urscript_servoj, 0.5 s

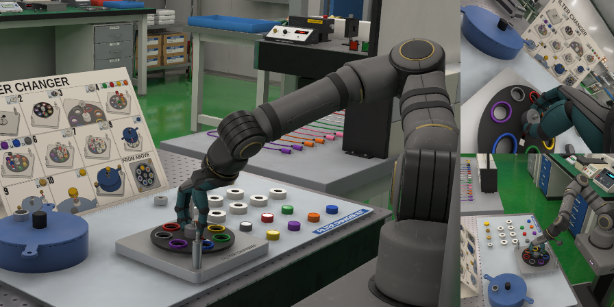R joints 65 59 85 128 -107 60 89, 477 30 61, 0 2 -100, 97 -23 0, 23, tips 13 20 104, 20 55 105, 6 56 105. Torso joints 501. Base. Camera -357 995 537, 60 -76 -26, -78 -63 4
servoj([1.1321, 1.0260, 1.4780, 2.2337, -1.8740, 1.0464, 1.5591])
rq_move(184)
set_thumb([0.013, 0.020, 0.104])
set_index([0.020, 0.055, 0.105])
set_middle([0.006, 0.056, 0.105])
set_torso([0.501])
set_base([0.000, 0.000, 0.0000])

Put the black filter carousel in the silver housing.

servoj([1.1288, 1.0282, 1.4708, 2.2317, -1.8794, 1.0437, 1.5614])
rq_move(154)
set_thumb([0.013, 0.014, 0.105])
set_index([0.020, 0.061, 0.105])
set_middle([0.006, 0.062, 0.106])
